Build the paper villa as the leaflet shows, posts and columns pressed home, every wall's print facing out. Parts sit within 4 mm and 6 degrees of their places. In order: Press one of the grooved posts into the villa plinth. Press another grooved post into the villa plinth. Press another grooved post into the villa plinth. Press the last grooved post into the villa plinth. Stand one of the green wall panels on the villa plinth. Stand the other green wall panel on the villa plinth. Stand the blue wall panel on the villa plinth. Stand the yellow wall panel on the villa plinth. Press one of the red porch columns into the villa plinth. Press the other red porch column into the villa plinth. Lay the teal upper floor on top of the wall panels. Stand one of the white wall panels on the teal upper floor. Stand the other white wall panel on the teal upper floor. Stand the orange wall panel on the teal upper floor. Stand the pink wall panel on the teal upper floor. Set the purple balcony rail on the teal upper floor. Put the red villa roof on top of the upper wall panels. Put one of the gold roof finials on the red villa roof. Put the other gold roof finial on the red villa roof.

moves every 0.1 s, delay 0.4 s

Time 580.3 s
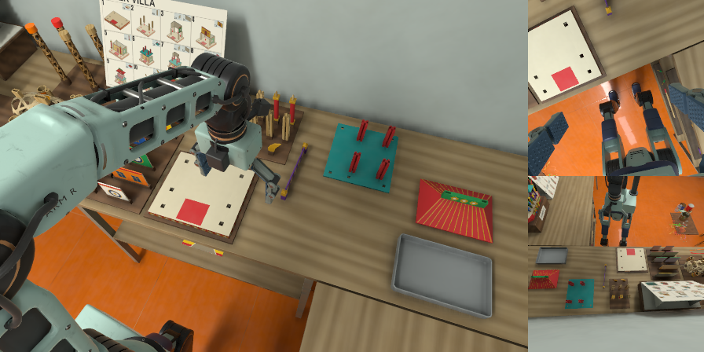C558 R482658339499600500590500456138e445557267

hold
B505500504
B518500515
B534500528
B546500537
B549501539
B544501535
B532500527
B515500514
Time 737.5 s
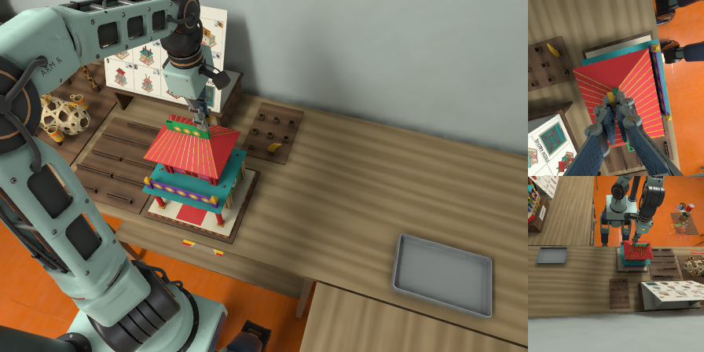C558 R460659382499600500470500405004e430561305

hold
hold
R500500500500500500520
hold
hold
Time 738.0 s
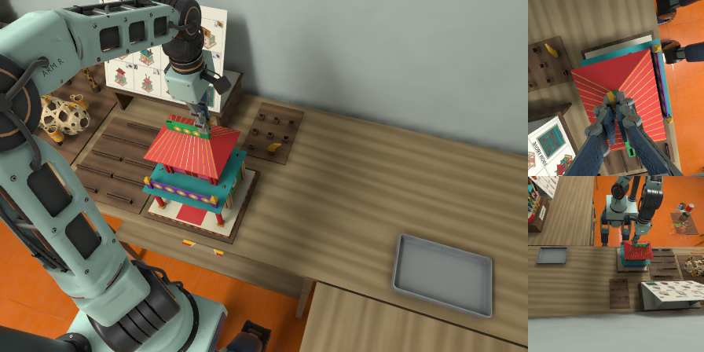C558 R460661382499600500470500405004e430561305

hold
R500498500
R500490500
R500478500
R501462501
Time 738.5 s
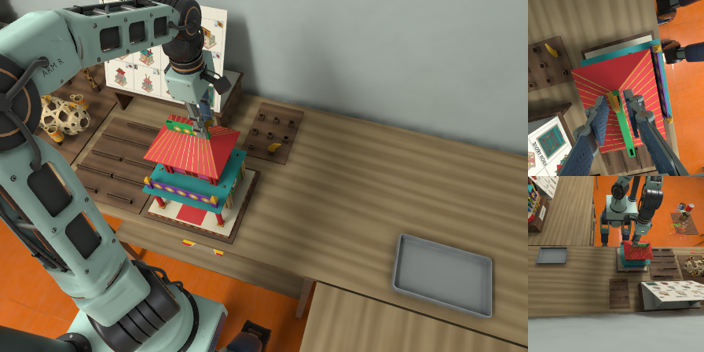C558 R460661382499600500470500405026e430561305

R506454505
R519464518e495507518
R531483530
R534510535
R534532533
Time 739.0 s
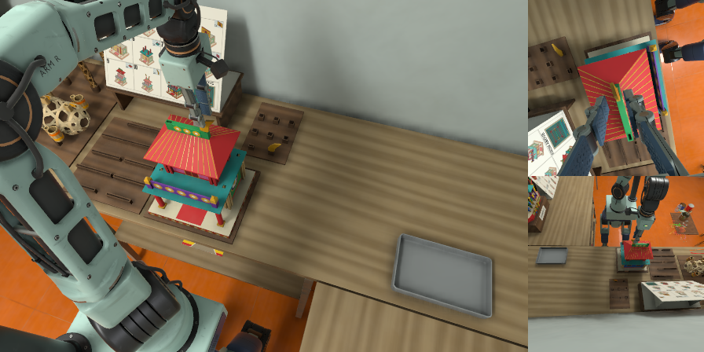C558 R461646383499600501470501405026e433559301

R531544529
R528548527
R526550525
R525553523
R521555520500500500500
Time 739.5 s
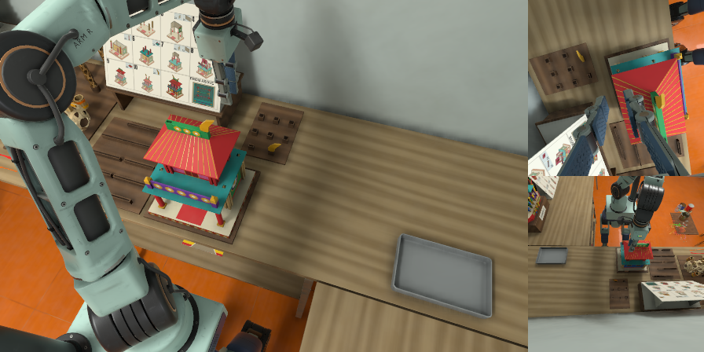C558 R478653399499600500470499405026e433570325

R519556518e509531532
R518558517e509532529
R517558516e511532526
R516558515e513534524
R514559513e513534522
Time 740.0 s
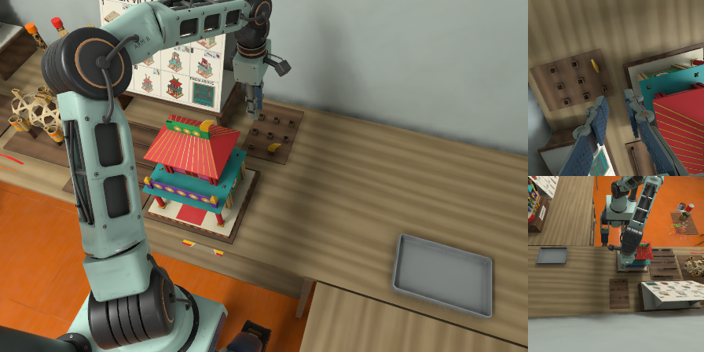C558 R491681410498600499470498405026e440586345

R509557509e510532518
R505554504
R502546501
R501537500
R501525500
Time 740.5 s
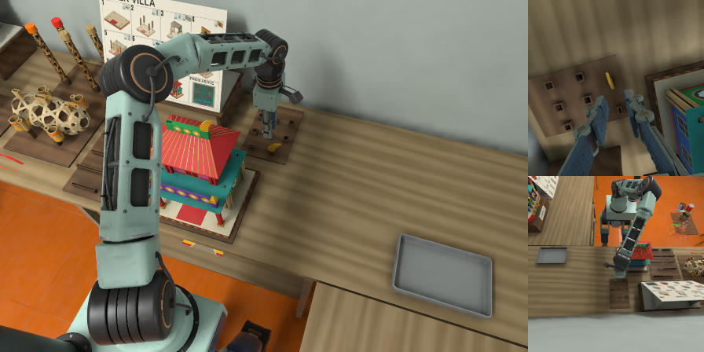C558 R499711417499600499470498405026e447605358

R500515500
R500507500
hold
hold
hold
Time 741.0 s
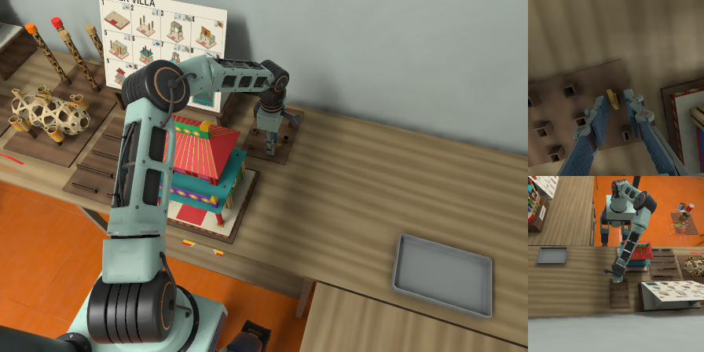C558 R499729418499600499470499405026e450614362

R499500500500500500474
hold
R500500500
hold
hold
hold
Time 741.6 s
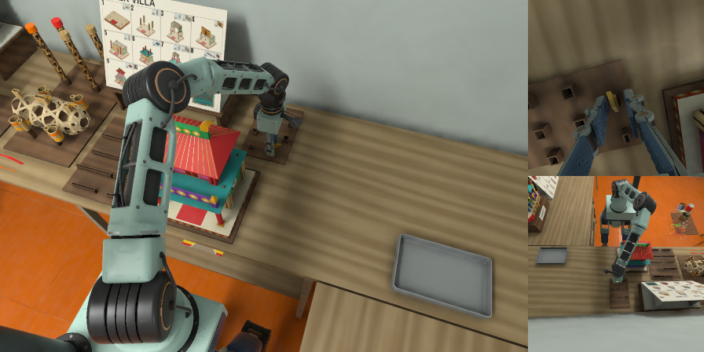C558 R499730417499600500470499405018e449615362

R500496499
R500481500
R500463500500499500500
R498447499500498500500
R494440497500495500500e490468484
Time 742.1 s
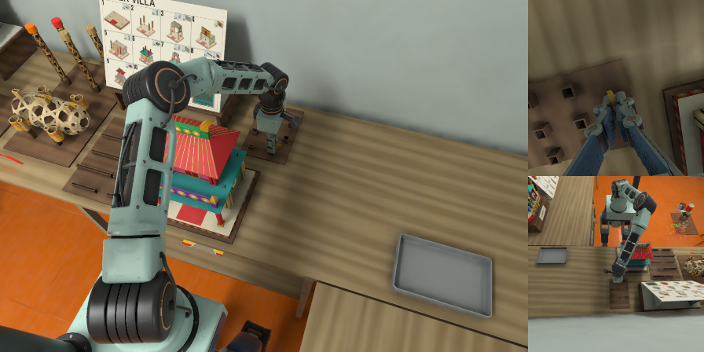C558 R499729418499600500470499405004e449614362

R486439494499487500500
R478441490499479500500
R475443488499473500500
R474443487499468500500
R474445488499465500500
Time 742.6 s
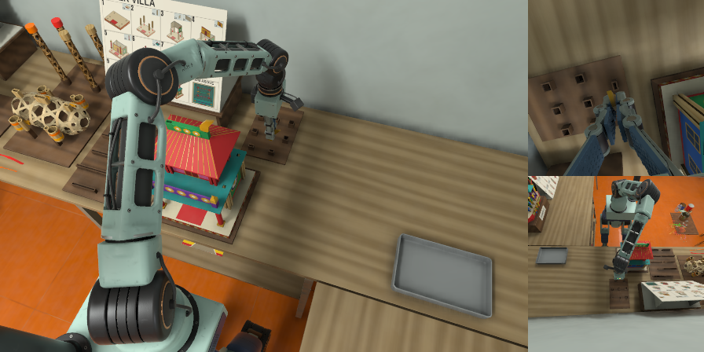C558 R498705417499600501476500403004e445598354

R475447488499463500500
R476450489499462500500e496476473
R477455490499462500500
R478466490499463500500
R479475490499463500500
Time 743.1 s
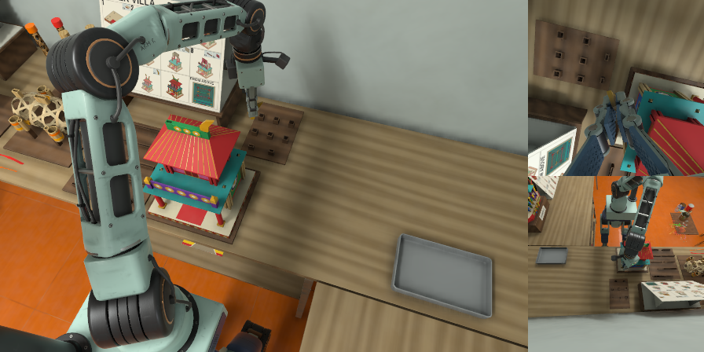C558 R484674411500600501532501405004e440578337

R479483490499463500500
R479488491499464500500
R479490491499463500500
R480490490500463501500
R480490490500464501500
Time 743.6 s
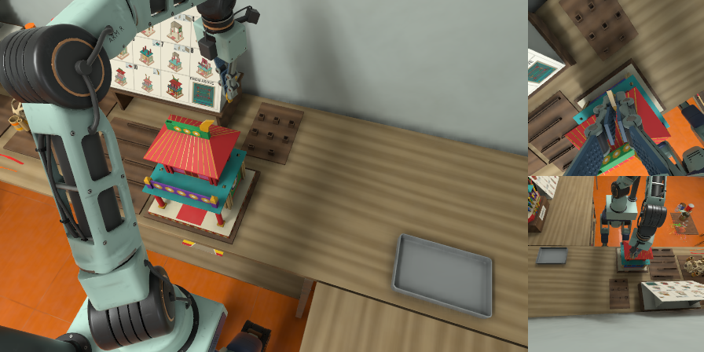C558 R472655405500600500586500449004e439569324

R479490490499464500500
R478490490499463500500
R477490490499463500500
R477490488500463500500
R475491488500464500500
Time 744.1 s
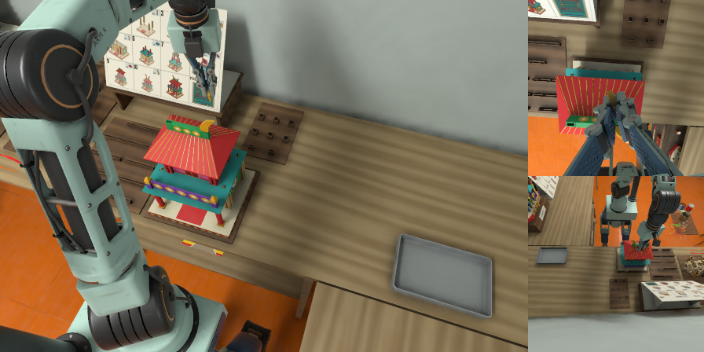C558 R460649400500600500599500516004e440564315

R473493487499464501500
R471499486499465501500
R473511487499471500500
R478520489499479500500
R488523495500489500500e494501500
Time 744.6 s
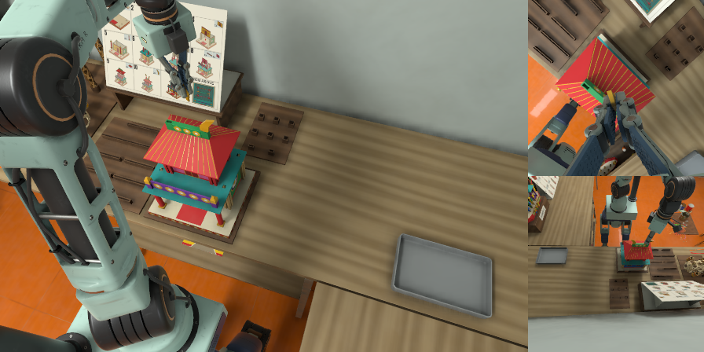C558 R447644394500600500565500576004e441560307

R496520499
R499511499
hold
hold
hold
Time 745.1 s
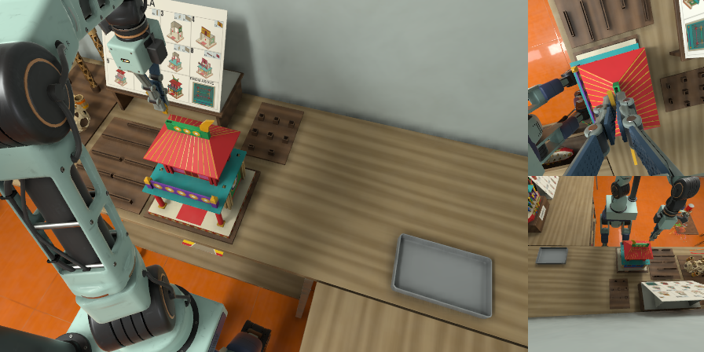C558 R436652390500600499530501596004e439560306

R502505501
R503509501
R502510501501500499500
R500508500
R499507499
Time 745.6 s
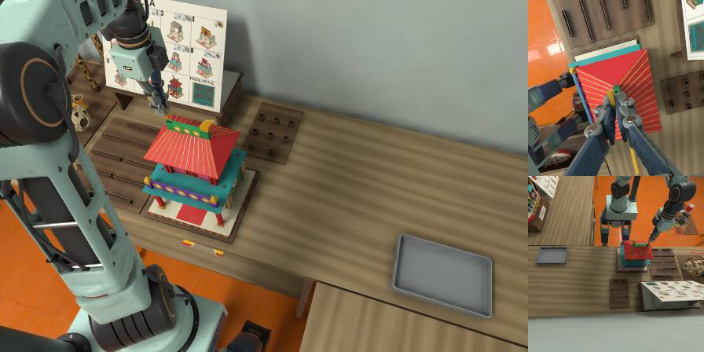C558 R436653390500600499530501595004e439560306

R500507500
R500507500
R500505500
R500504500
R500503500
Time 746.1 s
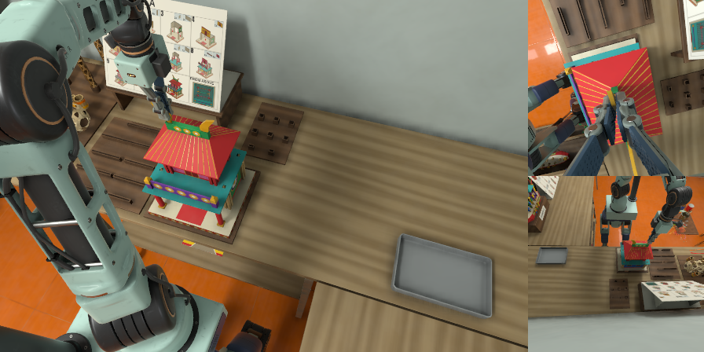C558 R436658390501600500530500595004e438560307

R500502500
hold
hold
R500501500500500500540
R500501500500500500540
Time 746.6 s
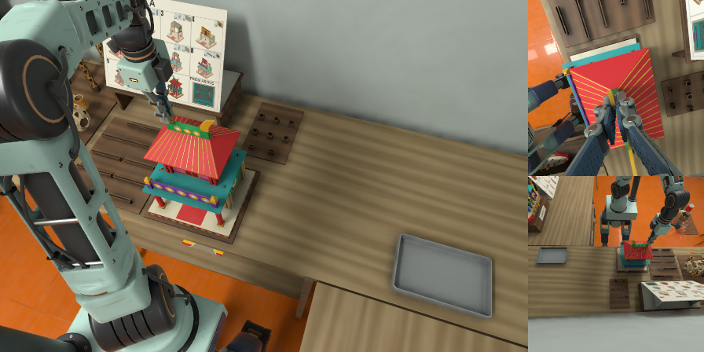C558 R436661390501600500530500595004e438561307

R500500500500500500540
R500500500500500500535
hold
R500500500
hold
hold
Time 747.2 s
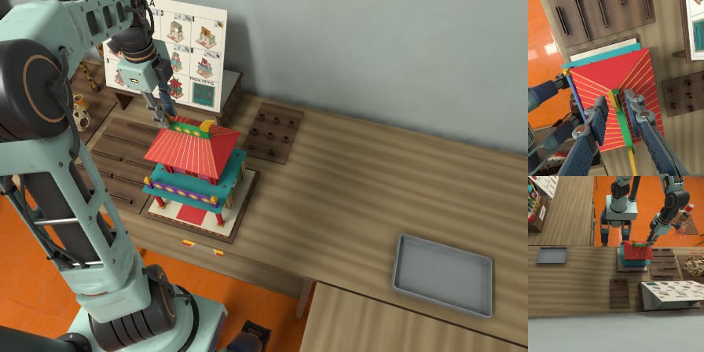C558 R436661390501600500530500595041e438561307

R500494500
R500485500
R499470500
R497454499
R484453495
R464464489
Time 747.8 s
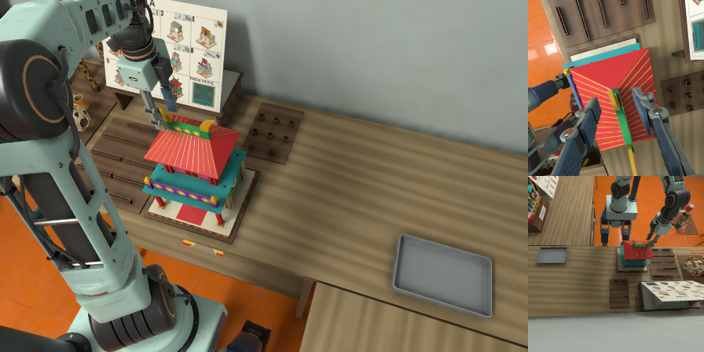C558 R437658390501600500530500595049e439560306

R448478485499500500500
R441486482
R443492482
R448495484
R461501488
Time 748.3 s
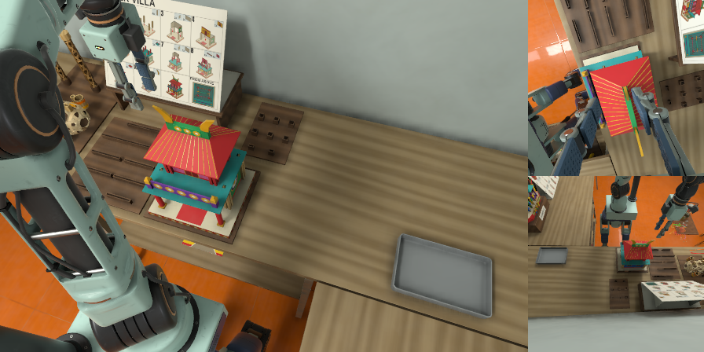C558 R423638386501600500530500595049e438558300

R478509493
R493511497
R498506500
hold
hold
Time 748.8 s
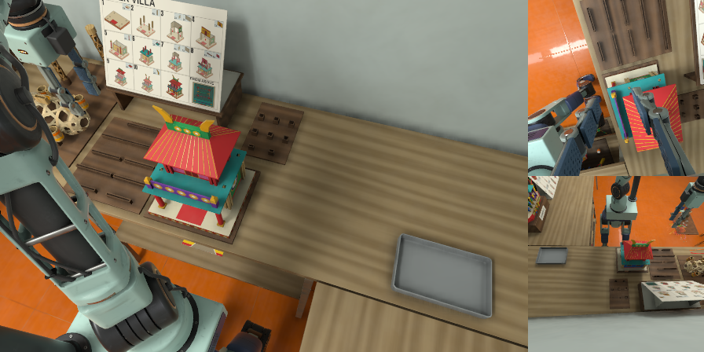C558 R399637379501600500530500595049e434559300

hold
hold
hold
hold
hold
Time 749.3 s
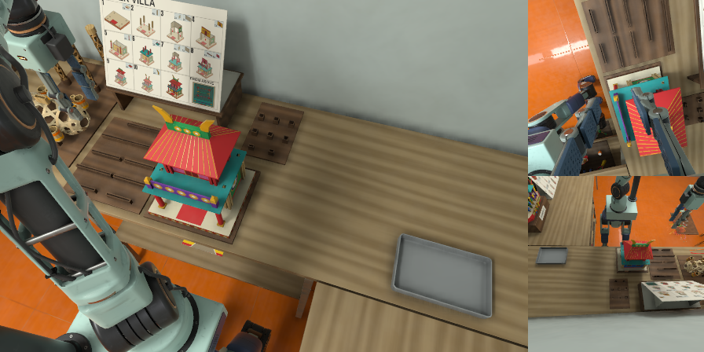C558 R398638379501600499530500595049e434559300

hold
hold
hold
hold
hold
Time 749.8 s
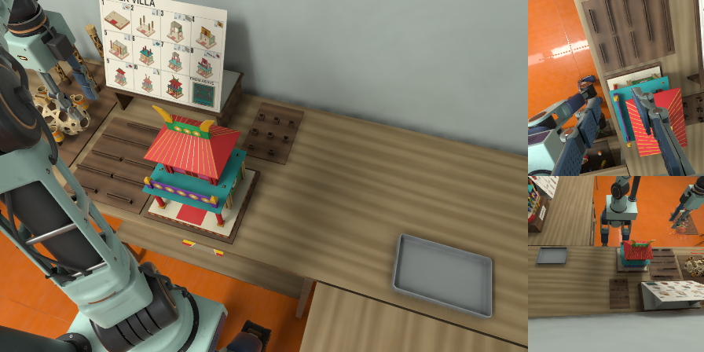C558 R398638379501600499530500595049e434559300

done
